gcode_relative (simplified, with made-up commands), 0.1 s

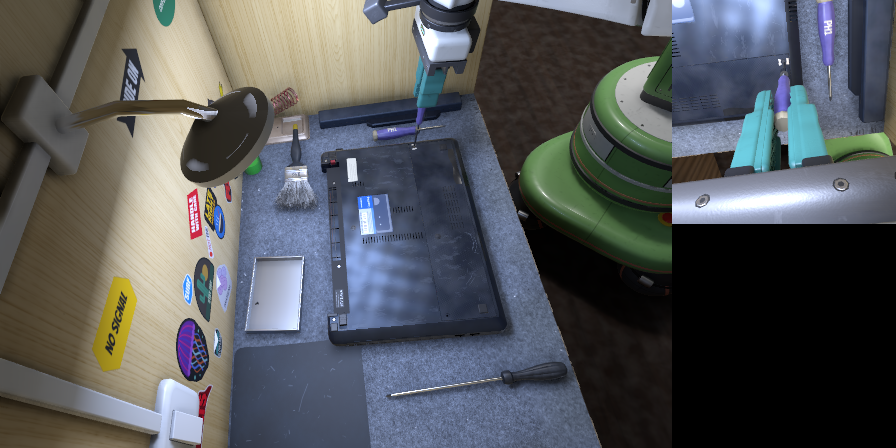R 649 -313 899, 7 -10 -99, -67 -74 3, 13. Camera 1089 -46 1353, -34 -42 -84, -65 75 -11

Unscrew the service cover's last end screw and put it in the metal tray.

G91 G1 X0.4 Y0.9 Z0.0 A-0.7 B1.2 C12.7 S3.8
